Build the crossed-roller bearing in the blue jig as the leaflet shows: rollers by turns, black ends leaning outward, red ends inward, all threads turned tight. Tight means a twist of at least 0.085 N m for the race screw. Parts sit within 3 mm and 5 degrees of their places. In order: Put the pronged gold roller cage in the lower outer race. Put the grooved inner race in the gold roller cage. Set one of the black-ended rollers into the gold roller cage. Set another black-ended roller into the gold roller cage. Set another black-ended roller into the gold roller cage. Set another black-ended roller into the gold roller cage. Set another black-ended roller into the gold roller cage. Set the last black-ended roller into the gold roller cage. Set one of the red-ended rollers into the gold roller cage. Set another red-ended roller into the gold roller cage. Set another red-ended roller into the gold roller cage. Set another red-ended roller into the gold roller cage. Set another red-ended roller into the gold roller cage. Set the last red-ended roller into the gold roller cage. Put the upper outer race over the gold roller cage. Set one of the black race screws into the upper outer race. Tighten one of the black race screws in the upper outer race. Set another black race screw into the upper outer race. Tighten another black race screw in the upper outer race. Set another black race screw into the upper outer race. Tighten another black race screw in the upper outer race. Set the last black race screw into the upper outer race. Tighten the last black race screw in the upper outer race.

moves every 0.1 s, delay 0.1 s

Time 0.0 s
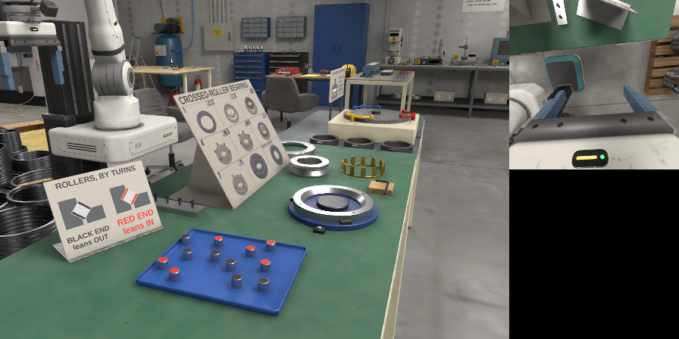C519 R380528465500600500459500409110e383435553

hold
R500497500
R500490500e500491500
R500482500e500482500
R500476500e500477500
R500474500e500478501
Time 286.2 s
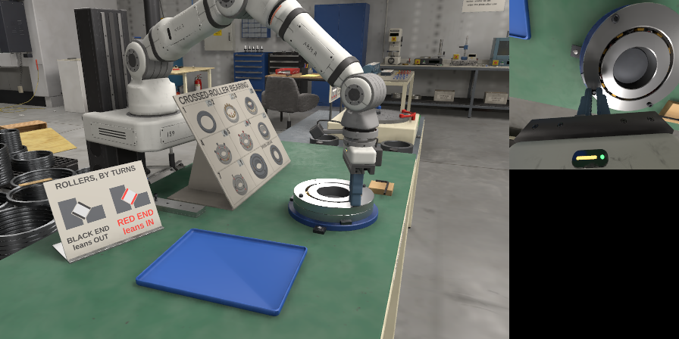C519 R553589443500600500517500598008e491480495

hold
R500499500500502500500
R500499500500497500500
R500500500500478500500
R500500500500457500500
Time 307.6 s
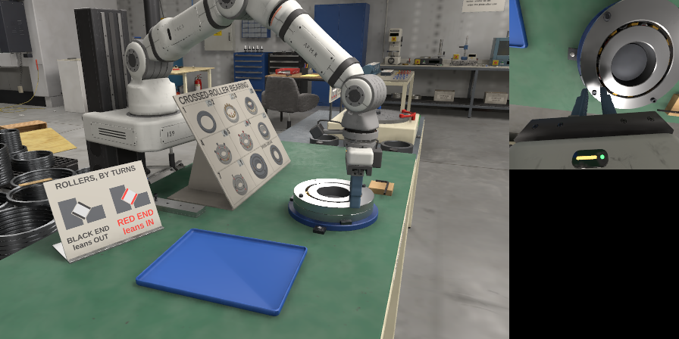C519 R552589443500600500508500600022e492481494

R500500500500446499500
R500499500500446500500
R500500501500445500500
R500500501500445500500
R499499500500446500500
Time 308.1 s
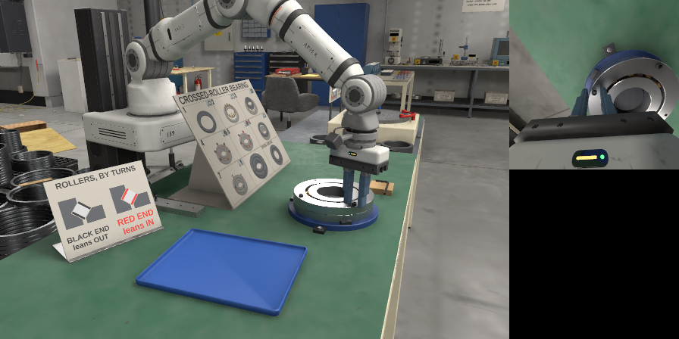C519 R553589443500600500421500561022e492481495

R499499500500446500500
R500500500500446500500
R500500500500446500500
R500500500500445500500
R500500500501445500500
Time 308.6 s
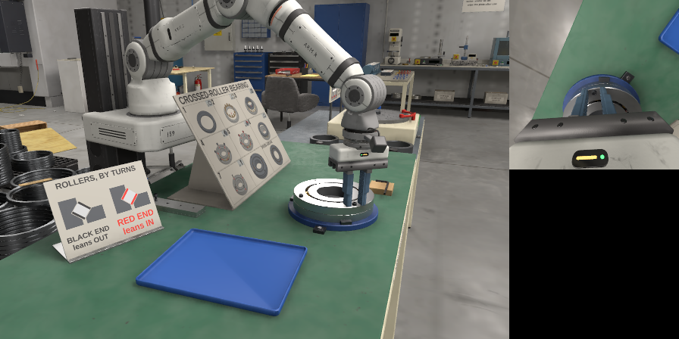C519 R552589443500600500405500468022e492480495

R500500500501446500500
R500500500500446500500
R500499500500446500500
R500499500500446500500
R500500500500445499500
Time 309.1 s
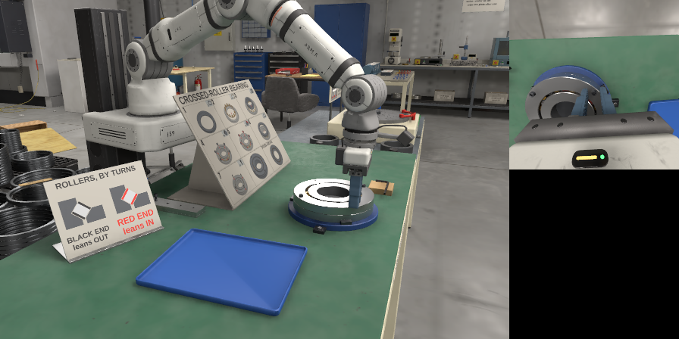C519 R553589443500600500475500403022e492481494

R499498500500449499500
R499490500500468500500
R496482501500487500500
R481482502500491500500
R462488502500487500500
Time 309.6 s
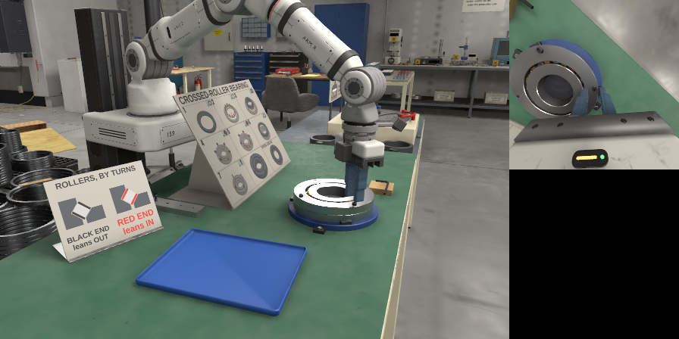C519 R551585443500600500534500406022e491478495

R448494501500483500500
R444498502500481500500
R442500503500481500500
R442500502500481500500
R442499502500480501500
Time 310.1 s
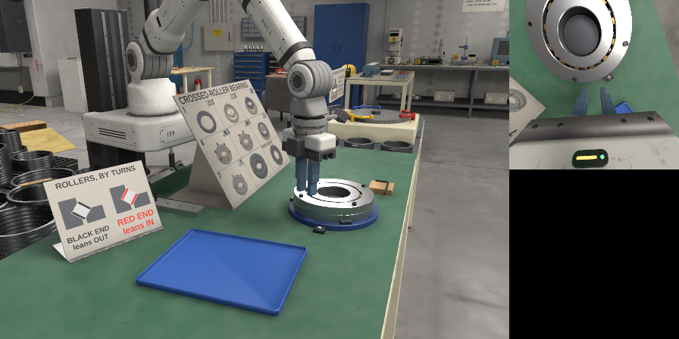C519 R524582444501600500562499422022e478461495

R442500502500480501500
R442500503500480500500
R442500503500481500500
R443500506500483501500
R444500509500486501500
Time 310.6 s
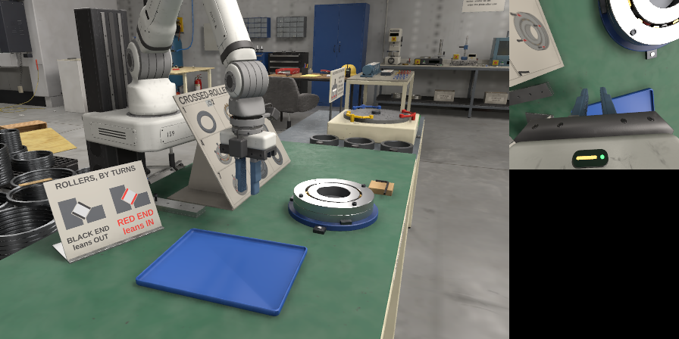C519 R493582445501600500586499448022e462450493

R445500514500491500500
R446500519500495500500
R447500523
R448499524
R448500524
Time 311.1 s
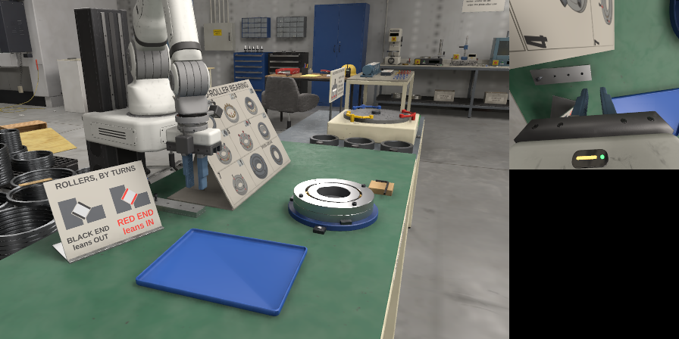C519 R464582454501600500591499459022e447442495

R449501524
R455504525
R463507525
R474509521
R483508516
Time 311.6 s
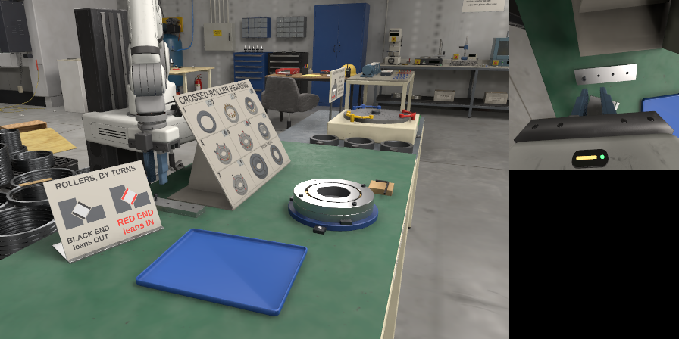C519 R441584467501600500591499459022e434437497

R492505509
hold
hold
hold
hold
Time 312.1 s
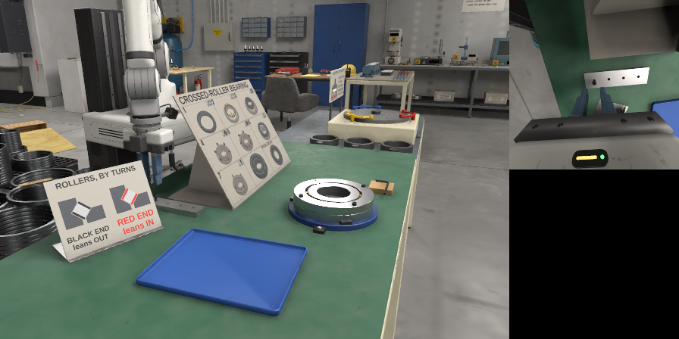C519 R438586470500600500591500459022e432437496

hold
hold
R501506501
R501512502
R502516503
R502515503
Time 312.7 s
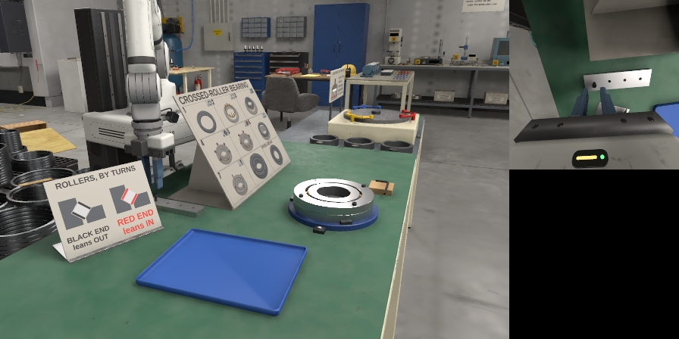C519 R438589470500600500591500459022e433439493

R501513502
R500510500
hold
R500501500
hold
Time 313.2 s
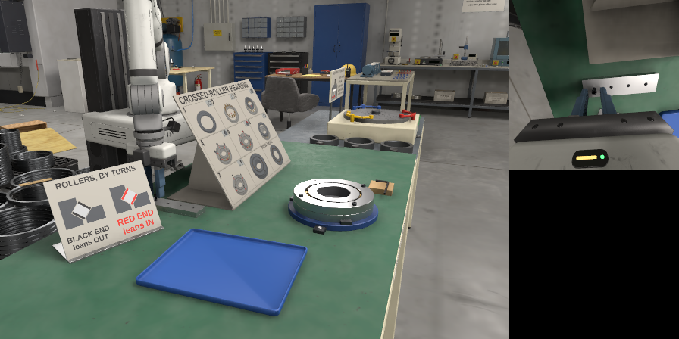C519 R438595471500600500591500459022e435444488

R500500500500500500478
hold
hold
hold
hold
hold
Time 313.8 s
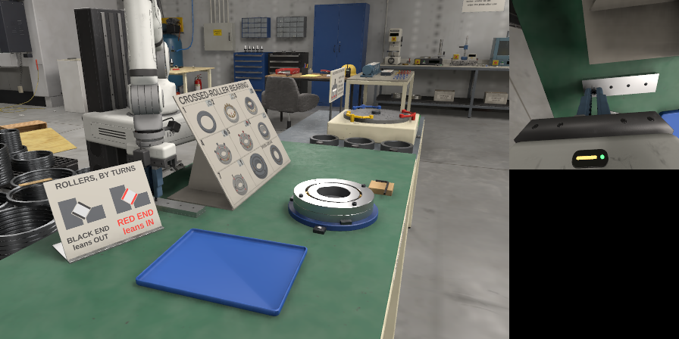C519 R438595471500600500591500459009e435444488

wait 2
R500493500
R501486499
R502480494
R505478487
R513479481
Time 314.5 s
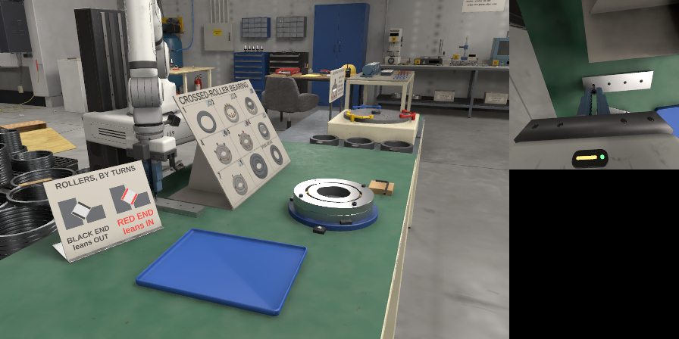C519 R439590470500600500591500459008e434440492

R522483479
R535489477
R545494476
R551497476
R552498478500499500500
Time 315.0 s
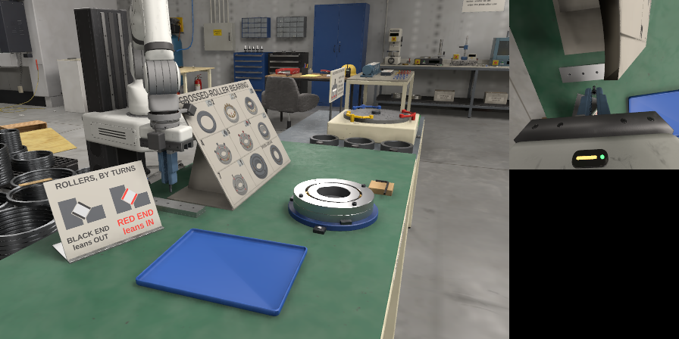C519 R453582459500600500591500459008e440438496

R553498484500496500500
R553498491500491499500
R548498503500486499500
R542498513500483499500
R538498518500481499500
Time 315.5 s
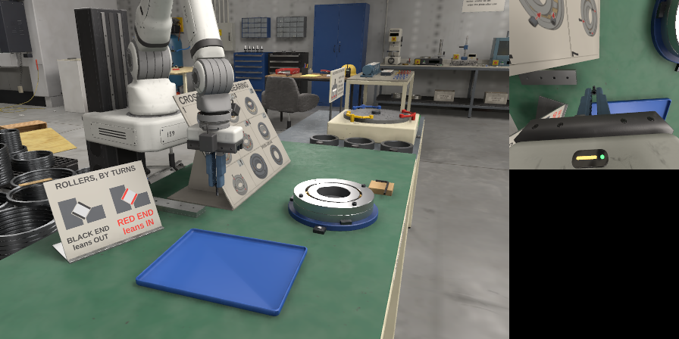C519 R481581453499600500596501471008e455443497

R537499519500480499500
R537499520500480500500
R537499520500480500500
R537498519500480500500
R536498519500481499500
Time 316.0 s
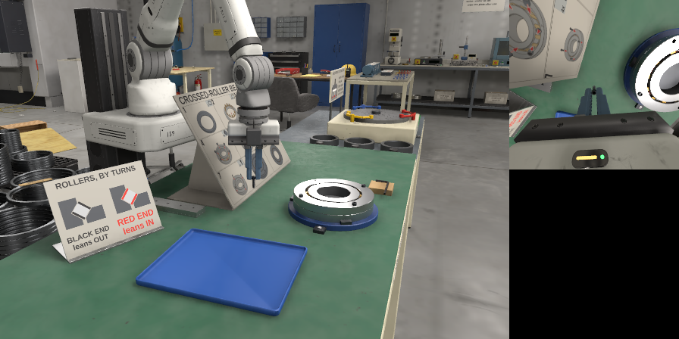C519 R501581463500600500600500506008e466444503

R537498519500481499500
R537499520501480500500
R537499519501480500500
R537499519500481500500
R536498519500481499500
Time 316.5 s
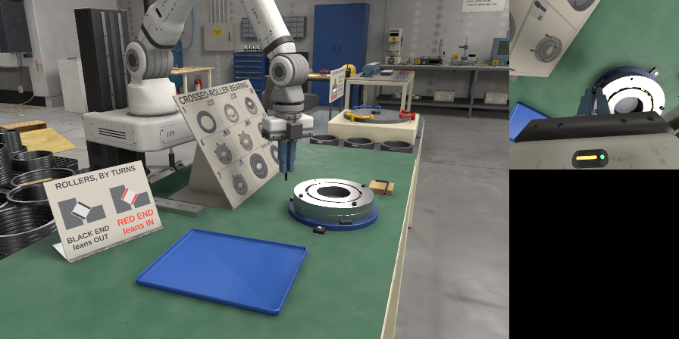C519 R520580473500600500591500541008e476447510

R535498519500481499500
R529499515500484500500
R521499511500489500500
R511499506501494500500
hold
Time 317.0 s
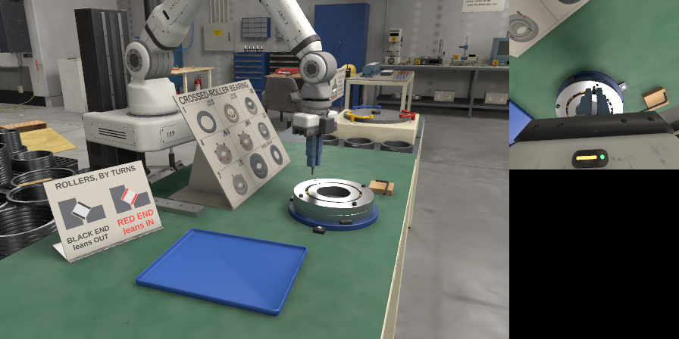C519 R537579482499600500575501566008e484450515

R500500500500500499500
hold
hold
hold
hold
R500505499
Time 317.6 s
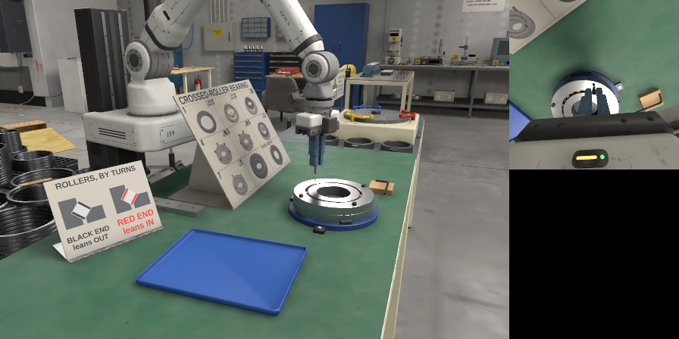C519 R538579483500600500574500568008e484451516

R500509498
R500510498
R500508499
R500508500
R500507500
